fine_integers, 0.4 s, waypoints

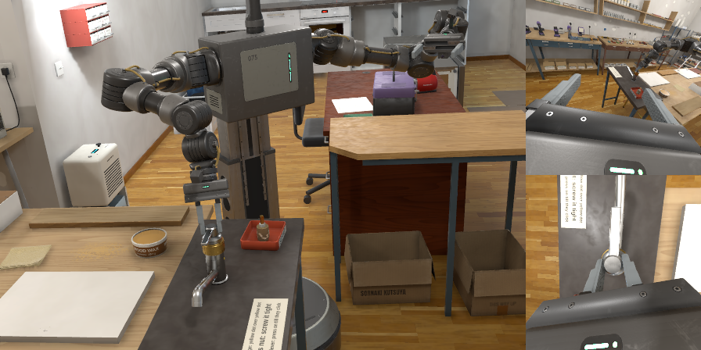R 598 -468 147, 37 -14 -92, -36 -93 0, 31. L 534 343 450, 44 -88 -17, -90 -44 -4, 110. Base. Camera 1801 -946 800, -82 43 -37, 49 87 -8
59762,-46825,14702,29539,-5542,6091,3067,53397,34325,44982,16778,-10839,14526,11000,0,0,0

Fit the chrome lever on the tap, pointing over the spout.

59853,-46726,14986,29584,-5414,6092,6167,53379,34347,44959,16778,-10835,14531,11000,0,0,0
